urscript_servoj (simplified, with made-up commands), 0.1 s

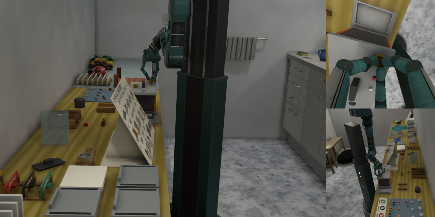R joints 128 6 110 37 -97 122, -86 -311 189, 0 0 -100, -50 86 0, 12, tips 0 -15 152, 10 6 150, -14 8 152. Torso joints 837. Base. Camera 1470 1144 620, -72 -63 -27, -67 75 3
servoj([2.2425, 0.1030, 1.9245, 0.6449, -1.6982, 2.1333])
rq_move(234)
set_thumb([0.000, -0.015, 0.152])
set_index([0.010, 0.006, 0.150])
set_middle([-0.014, 0.008, 0.152])
set_torso([0.837])
set_base([0.000, 0.000, 0.0000])

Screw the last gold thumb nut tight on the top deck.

servoj([2.1658, 0.0253, 2.0006, 0.3737, -1.4383, 2.6012])
rq_move(229)
set_thumb([0.000, -0.016, 0.153])
set_index([0.015, 0.009, 0.153])
set_middle([-0.014, 0.008, 0.153])
set_base([0.000, 0.000, -0.0002])
